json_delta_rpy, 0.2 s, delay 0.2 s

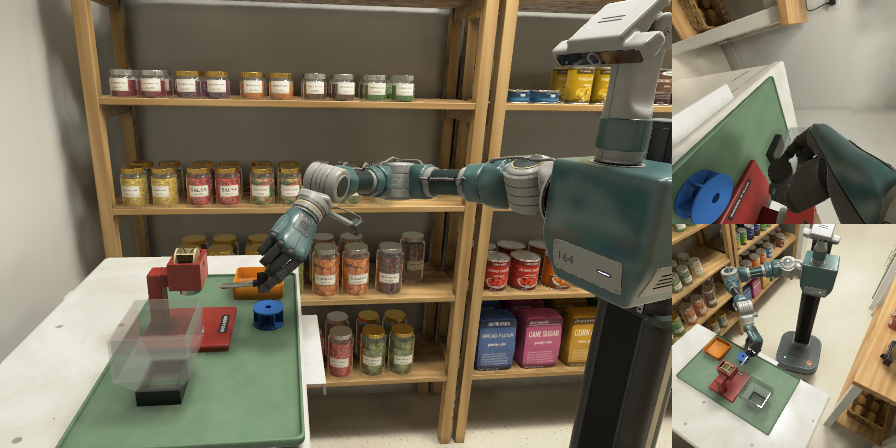R 598 -226 122, 63 -18 -75, 28 96 0, 17, tips 15 24 124, 15 68 125, 6 45 63, -10 43 56, -22 42 51. Base. Camera 776 532 470, -36 -88 -30, -93 38 2

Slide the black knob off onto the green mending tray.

{"arm": {"position": {"x": -3.0, "y": 24.9, "z": -28.9}, "rotation": {"roll": 1.0, "pitch": 2.8, "yaw": 0.0}, "grip": 0.02}}
